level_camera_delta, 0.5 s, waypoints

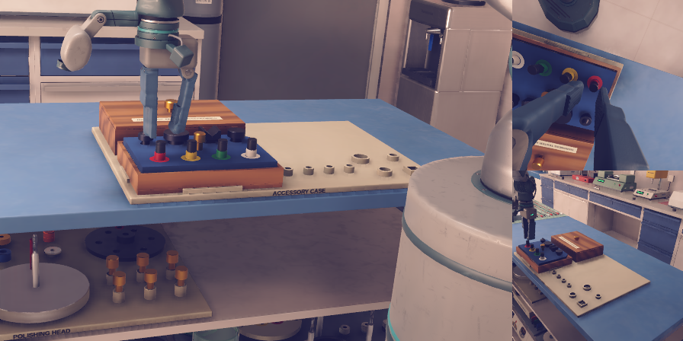R -135 351 1178, 0 100 -1, -94 0 -35, 25. Base. Camera 455, 3 33 94, 100 -8 0

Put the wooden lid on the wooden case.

R491472651501500500500 B500500500
